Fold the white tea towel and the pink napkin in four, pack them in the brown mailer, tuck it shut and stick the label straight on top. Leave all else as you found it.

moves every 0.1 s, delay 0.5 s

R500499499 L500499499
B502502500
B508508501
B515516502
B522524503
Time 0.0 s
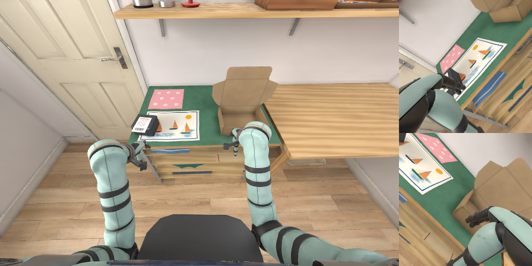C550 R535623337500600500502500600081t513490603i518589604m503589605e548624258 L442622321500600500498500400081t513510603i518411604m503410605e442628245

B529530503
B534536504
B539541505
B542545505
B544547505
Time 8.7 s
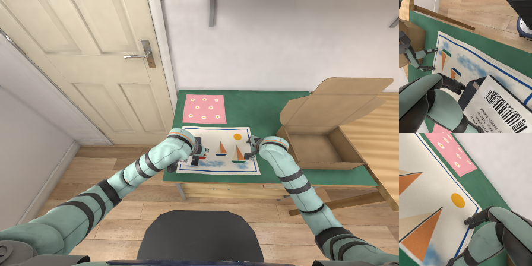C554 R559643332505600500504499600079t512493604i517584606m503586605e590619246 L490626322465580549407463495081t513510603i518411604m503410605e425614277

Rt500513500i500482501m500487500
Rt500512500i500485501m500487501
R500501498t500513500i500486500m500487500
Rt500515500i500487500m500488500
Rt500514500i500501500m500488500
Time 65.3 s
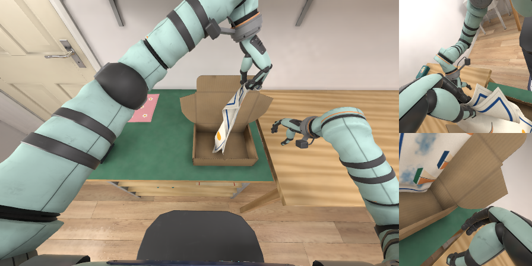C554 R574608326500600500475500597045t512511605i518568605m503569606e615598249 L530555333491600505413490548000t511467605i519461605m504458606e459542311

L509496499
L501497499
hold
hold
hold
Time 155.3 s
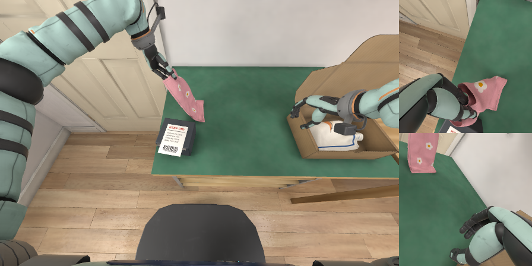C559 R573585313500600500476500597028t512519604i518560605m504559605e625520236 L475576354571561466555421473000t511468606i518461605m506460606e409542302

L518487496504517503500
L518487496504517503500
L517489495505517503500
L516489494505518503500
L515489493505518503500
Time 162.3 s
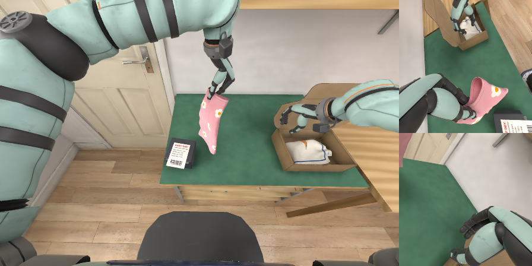C553 R573590327500600500476500597028t512519604i518560605m504559605e631542250 L508564334458589479421453460000t510468606i518461604m506459606e439524311

B500444501
B500439501
B499436500
B499434500
B499432500
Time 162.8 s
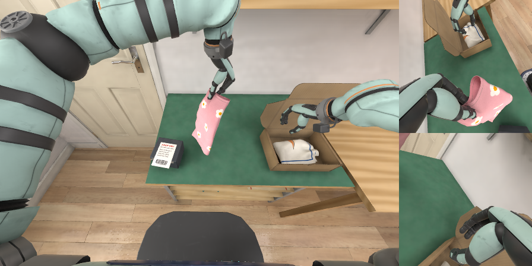C553 R573590327500600500476500597028t512519604i518560605m504559605e631542250 L508564334458588479421453460000t510468606i518461604m506459606e439524311

B499431500
B499431500
B499433500
L498499499 B499435500
B499439500
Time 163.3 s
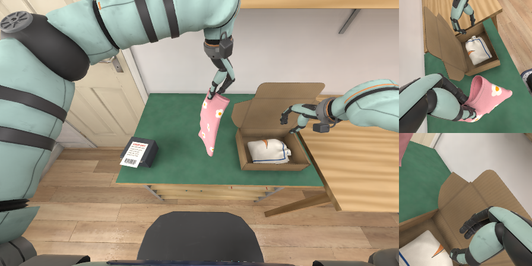C553 R573590327500600500476500597028t512519604i518560605m504559605e630542250 L508564334458588479421453460000t510468606i518461604m506459606e439524310

B499443501
B499448501
B499455500
B500462500
B500469500
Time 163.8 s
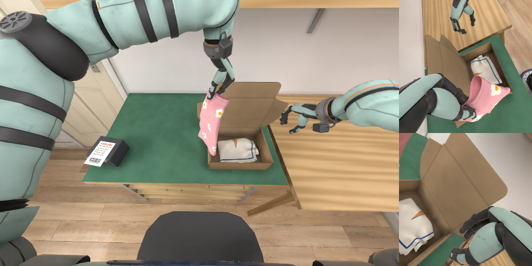C553 R573590327500600500476500597028t512519604i518560605m504559605e629542250 L507564334458588479421453460000t510468606i518461604m506459606e438524311

B500477500
B500485500
B500493500
hold
hold
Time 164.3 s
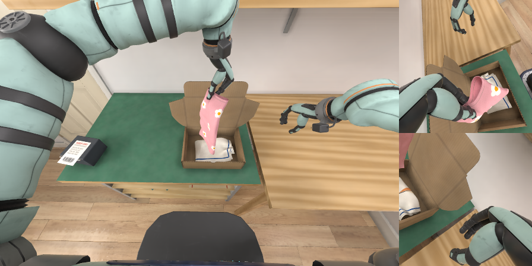C553 R572590327499600500476500597028t512519604i518560605m504559605e629542251 L507564334458588479421453460000t510468606i518461604m506459606e436524311

hold
hold
hold
hold
hold
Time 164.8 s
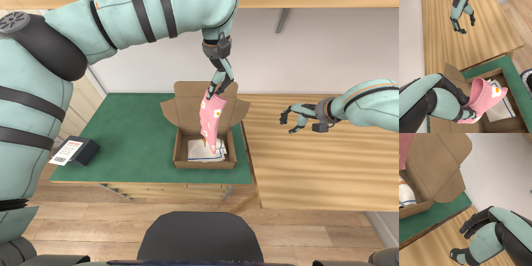C553 R572590327500600500476500597028t512519604i518560605m504559605e629543251 L507564334458588479421453460000t510468606i518461604m506459606e437524311

hold
hold
hold
hold
hold
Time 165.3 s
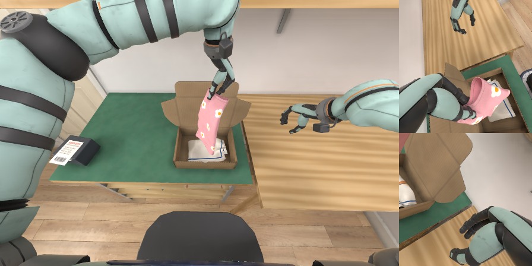C553 R573590327500600500476500597028t512519604i518560605m504559605e630542250 L507564334458588479421453460000t510468606i518461604m506459606e438524311

hold
hold
hold
hold
hold
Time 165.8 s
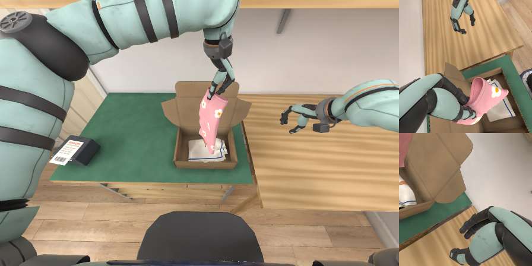C553 R573590327500600500476500597028t512519604i518560605m504559605e630542250 L507564334458588479421453460000t510468606i518461604m506459606e438524311

hold
hold
hold
hold
hold
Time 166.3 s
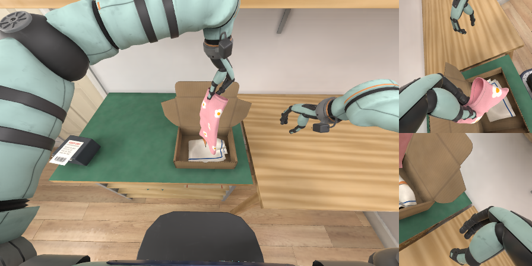C553 R573590327500600500476500597028t512519604i518560605m504559605e630542250 L507564334458588479421453460000t510468606i518461604m506459606e438524311

hold
hold
hold
hold
hold
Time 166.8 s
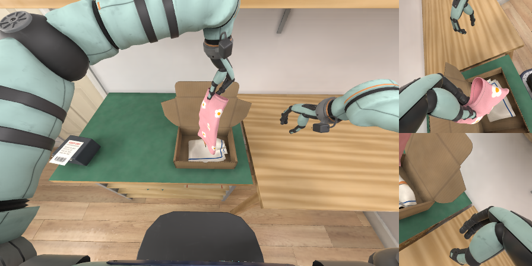C553 R573590327500600500476500597028t512519604i518560605m504559605e630542250 L507564334458588479421453460000t510468606i518461604m506459606e438524311

hold
hold
hold
hold
hold
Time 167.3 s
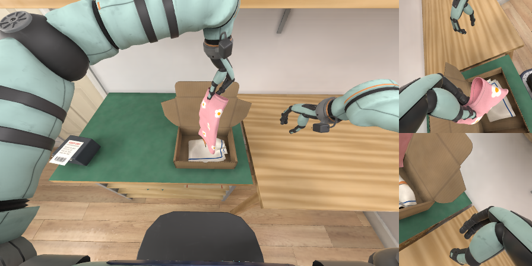C553 R573590327500600500476500597028t512519604i518560605m504559605e630542250 L507564334458588479421453460000t510468606i518461604m506459606e438524311

hold
hold
hold
hold
hold
hold
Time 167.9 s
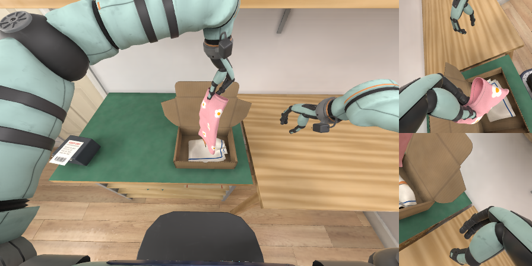C553 R573590327500600500476500597028t512519604i518560605m504559605e630542250 L507564334458588479421453460000t510468606i518461604m506459606e438524311

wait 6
L490505500501506498500
L481511502501512496500
L476513503501514494500
L474514502502515492500
L475516501502516491500i498514493
L476516500502516491500
L479516500501515492500
L482516501501513493500
L487516501500509494500
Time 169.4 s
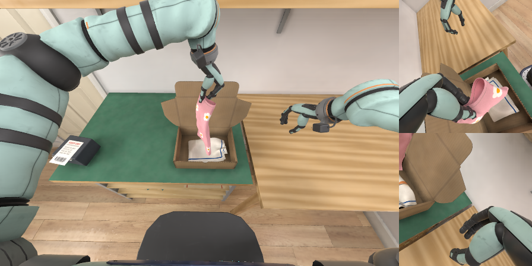C553 R573590327500600500476500597028t512519604i518560605m504559605e630542250 L500570336462592488412460473000t510468606i517461604m506459606e430530312

L493516499500506494500
L500514499500503493500
L505513499499501493500
L511512498499500493500
L517512498500500493500
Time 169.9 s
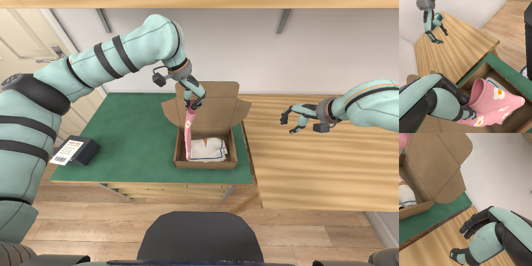C553 R573590327500600500476500597028t512519604i518560605m504559605e630542250 L489579337475597500403475498000t510468606i518462604m506459606e414546310

L521513499501500494500
L523514499500499495500
L524517498500499495500
L525522498500500495500
L525526498501500495500
